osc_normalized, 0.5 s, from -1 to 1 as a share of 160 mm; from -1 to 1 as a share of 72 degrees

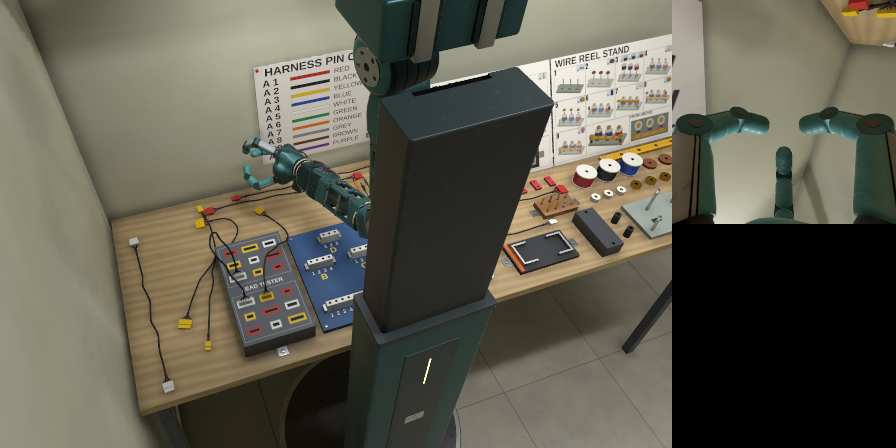R 479 168 945, 67 74 -10, -69 66 31, 35, tips 0 -26 137, 23 13 137, -23 13 137. Base. Camera -611 385 1924, 61 -26 -75, -37 -93 2

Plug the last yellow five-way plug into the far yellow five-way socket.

[-0.074, 0.025, -0.144, -0.411, -0.141, 0.166, 0.52, 0.000, 0.000, 0.000, 0.000, 0.000, 0.000, 0.000, 0.000, 0.000, 0.000, 0.000, 0.000]
